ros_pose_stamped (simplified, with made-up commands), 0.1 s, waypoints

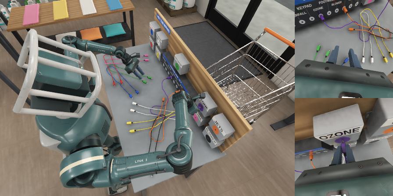R 626 -38 1035, 63 1 -77, 1 -100 -1, 14. L 423 337 999, 50 -41 -76, -64 -77 -1, 32. Base. Camera 194 -403 1824, 20 54 -82, 94 -34 1
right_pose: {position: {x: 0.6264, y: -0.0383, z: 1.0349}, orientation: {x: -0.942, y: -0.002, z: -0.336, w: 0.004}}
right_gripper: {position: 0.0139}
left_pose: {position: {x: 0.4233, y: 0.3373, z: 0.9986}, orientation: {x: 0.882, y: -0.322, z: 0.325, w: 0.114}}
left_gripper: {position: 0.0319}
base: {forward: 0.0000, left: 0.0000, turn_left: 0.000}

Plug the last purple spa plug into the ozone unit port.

right_pose: {position: {x: 0.6363, y: -0.0385, z: 1.0337}, orientation: {x: -0.940, y: 0.003, z: -0.342, w: 0.005}}
right_gripper: {position: 0.0004}
left_pose: {position: {x: 0.4237, y: 0.3369, z: 0.9988}, orientation: {x: 0.882, y: -0.322, z: 0.325, w: 0.114}}
base: {forward: 0.0003, left: 0.0000, turn_left: -0.001}
